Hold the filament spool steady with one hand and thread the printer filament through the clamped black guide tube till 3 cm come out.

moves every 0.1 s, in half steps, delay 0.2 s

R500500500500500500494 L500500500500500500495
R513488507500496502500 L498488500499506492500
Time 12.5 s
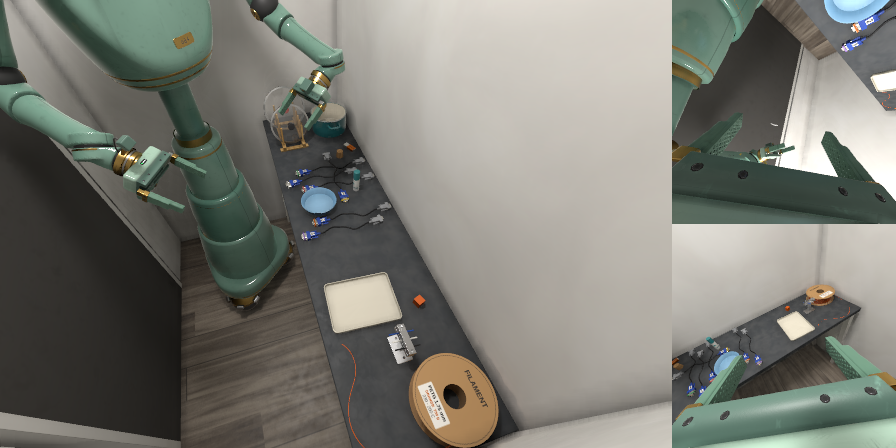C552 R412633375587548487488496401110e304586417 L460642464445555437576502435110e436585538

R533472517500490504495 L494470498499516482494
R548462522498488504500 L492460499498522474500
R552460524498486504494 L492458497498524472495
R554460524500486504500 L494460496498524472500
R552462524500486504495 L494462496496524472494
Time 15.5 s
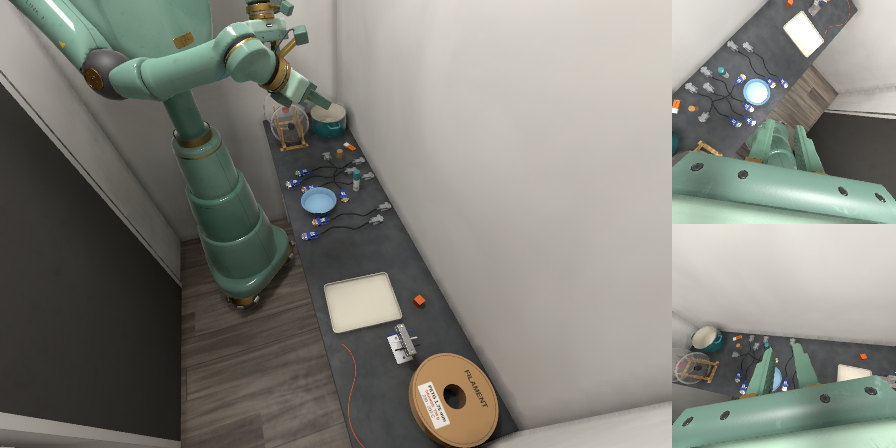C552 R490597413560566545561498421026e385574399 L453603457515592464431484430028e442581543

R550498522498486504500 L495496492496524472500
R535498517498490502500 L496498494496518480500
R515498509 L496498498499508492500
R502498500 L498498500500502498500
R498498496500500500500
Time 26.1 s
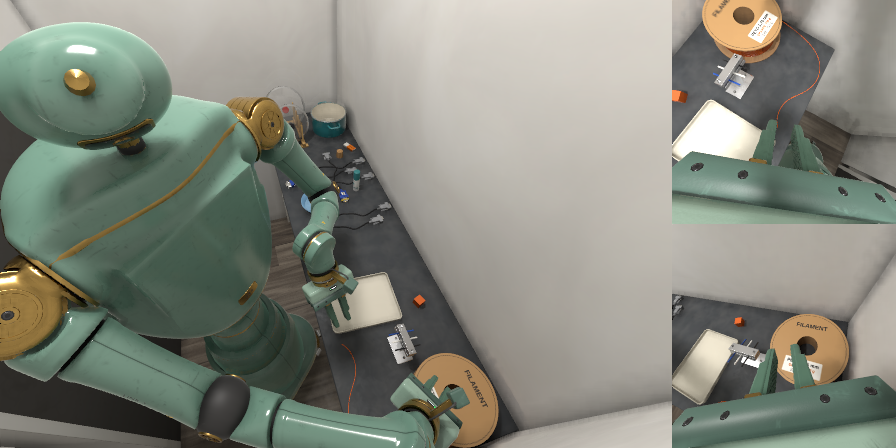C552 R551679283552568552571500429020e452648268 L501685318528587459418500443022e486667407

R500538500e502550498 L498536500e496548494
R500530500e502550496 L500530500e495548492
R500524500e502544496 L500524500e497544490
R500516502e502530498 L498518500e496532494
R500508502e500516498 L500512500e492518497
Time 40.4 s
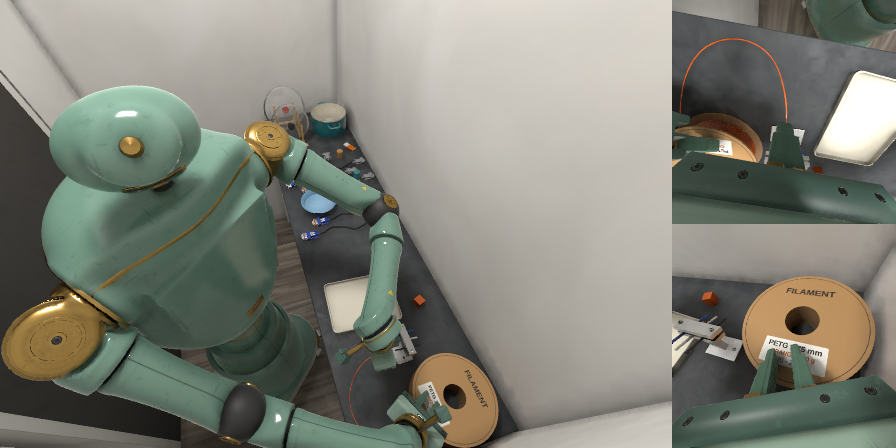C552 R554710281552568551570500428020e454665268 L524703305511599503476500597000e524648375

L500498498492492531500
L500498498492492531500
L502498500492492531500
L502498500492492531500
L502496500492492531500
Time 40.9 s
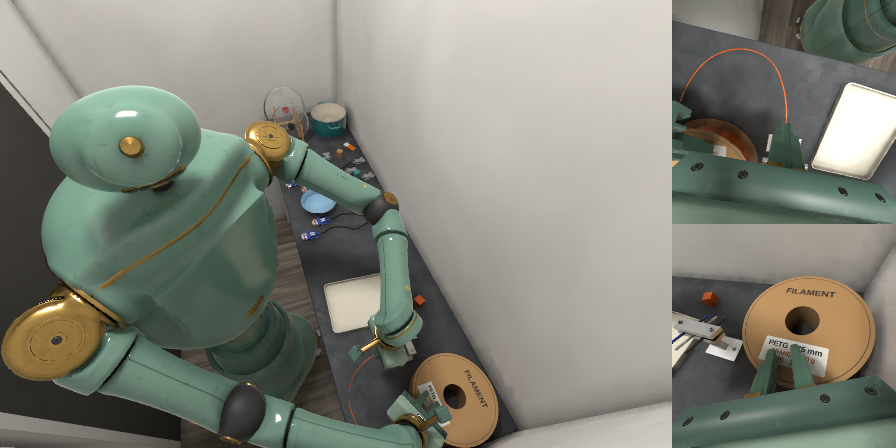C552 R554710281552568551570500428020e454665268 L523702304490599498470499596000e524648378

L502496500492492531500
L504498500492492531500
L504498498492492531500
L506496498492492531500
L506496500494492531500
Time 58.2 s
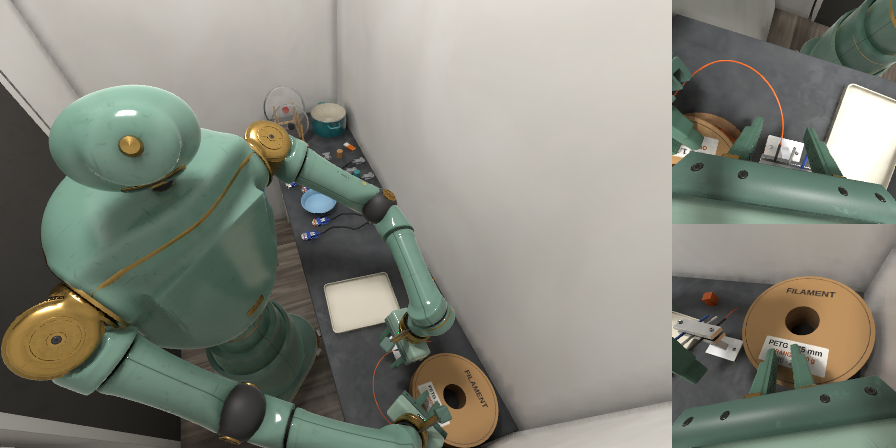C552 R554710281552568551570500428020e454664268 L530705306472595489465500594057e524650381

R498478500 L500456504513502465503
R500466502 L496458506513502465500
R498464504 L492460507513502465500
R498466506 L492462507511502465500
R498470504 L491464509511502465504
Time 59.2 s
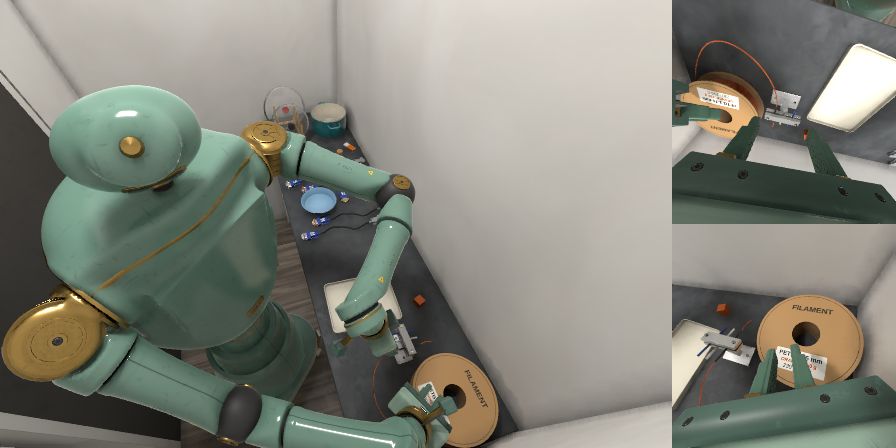C552 R553698283552569551570500429020e453666268 L527685310537592511467502594064e530630373

L494496502504500494503
R500498502 L500500500
hold
hold
hold
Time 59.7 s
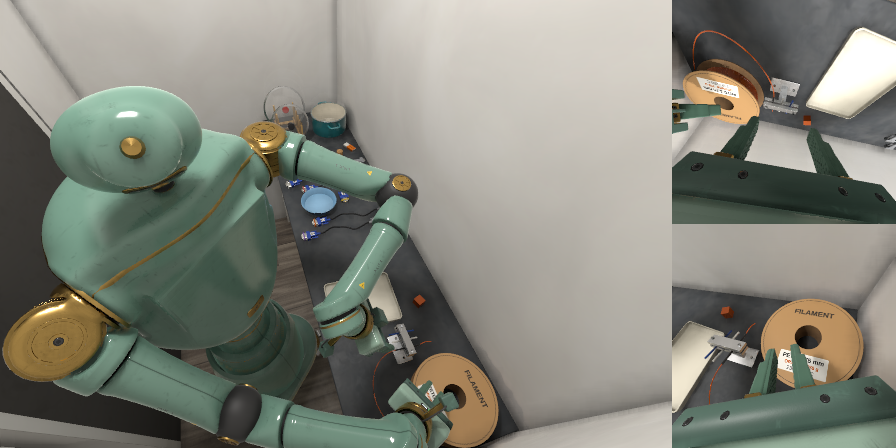C552 R553695284552568551570500429020e453666268 L525682311548586515468501595067e529624367

hold
hold
hold
hold
hold
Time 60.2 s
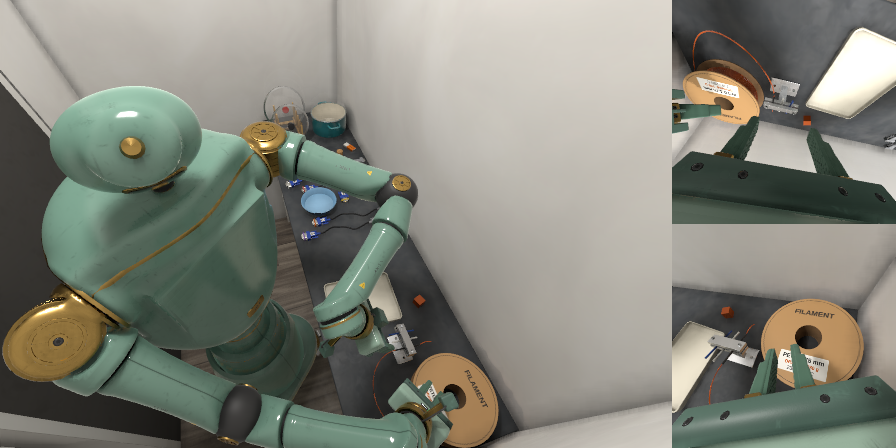C552 R553695284552568551570500429020e453666268 L525682311548586515468501595067e529624367

hold
hold
hold
hold
hold
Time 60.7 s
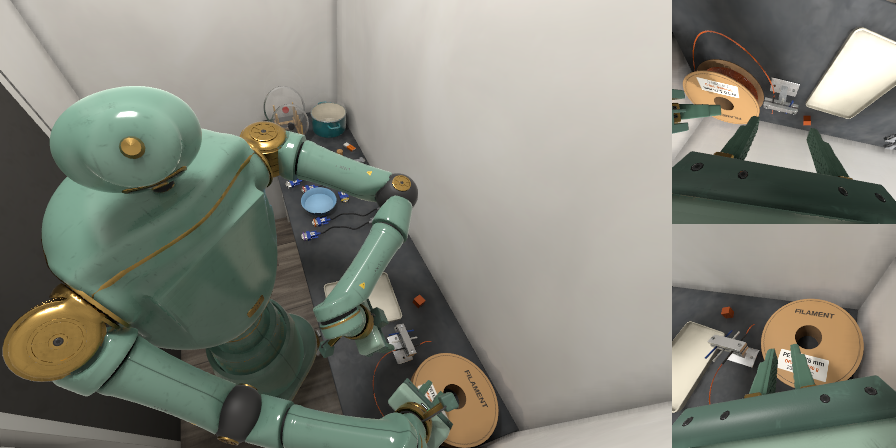C552 R553695284552568551570500429020e453666268 L525682311548586515468501595067e529624367

done
